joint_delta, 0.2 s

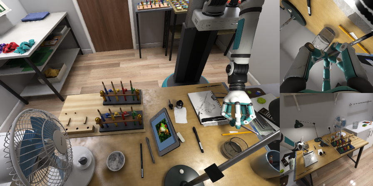R joints 6 56 90 1 -21 -82, 834 -85 109, 81 -9 -58, 20 97 11, 6, tips 0 -7 131, 27 -5 148, 6 12 133, -7 12 134, -30 -6 149. Torso joints 698. Base. Camera 1112 -471 668, -65 -7 -76, -2 100 -7

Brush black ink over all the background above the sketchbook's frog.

R500512474490513505494t500500500i498506499m499494497r503495496l504506498 B500500500
